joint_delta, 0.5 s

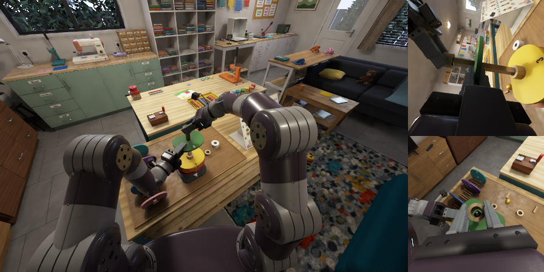R joints -4 12 13 91 -123 -57 -97, 505 -1 357, 25 72 -65, 94 -33 0, 36. L joints -8 7 41 124 -29 -83 -86, 468 22 272, 80 -60 -1, 0 0 -100, 13. Torso joints 616. Base. Camera 23 -12 756, 72 -10 -69, -14 -99 0

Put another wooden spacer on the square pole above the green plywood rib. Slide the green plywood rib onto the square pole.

R500510507526525523456490 L499683583385503365427487 B500500500
